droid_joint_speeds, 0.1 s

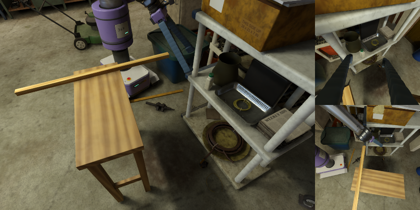R joints 14 41 99 60 32 -104, 911 -32 788, 45 36 -82, 63 -78 0, 166. Torso joints 10. Camera 1433 -681 1351, -52 40 -76, 65 76 -4

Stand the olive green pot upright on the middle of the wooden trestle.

[0.06, 0.47, -0.41, 0.52, 0.56, -0.87, 0.13, 0.000]
